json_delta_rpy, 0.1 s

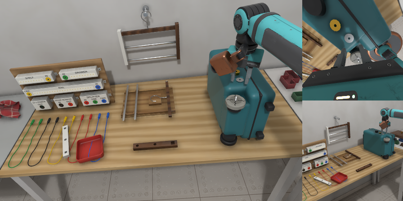R 648 -109 1070, 0 0 -100, -80 -60 0, 39. Camera 160 393 1570, 72 -22 -66, -39 -91 -12

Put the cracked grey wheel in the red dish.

{"arm": {"position": {"x": -11.0, "y": 11.1, "z": -0.6}, "rotation": {"roll": -0.1, "pitch": 0.0, "yaw": -3.4}, "grip": 0.72}}
